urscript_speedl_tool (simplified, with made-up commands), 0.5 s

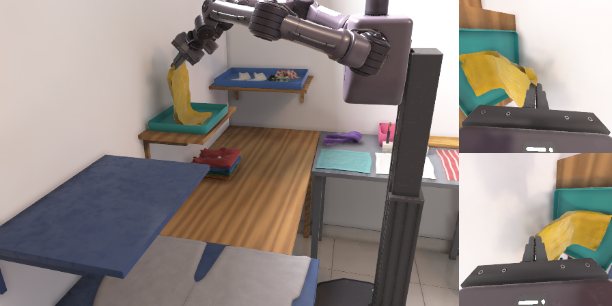R -176 252 1614, -73 68 1, 67 71 -21, 2. L -212 259 1477, -61 68 41, -67 -72 21, 2. Base. Camera 1624, -1 39 92, 100 3 0

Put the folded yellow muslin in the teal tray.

right: speedl(in_tool([0.014, 0.004, 0.059, 0.00, 0.00, 0.00]), a=5)
right: rq_move(255)
left: speedl(in_tool([0.013, -0.002, 0.061, 0.00, 0.00, 0.00]), a=5)
left: rq_move(255)
set_base([0.000, 0.000, 0.000])
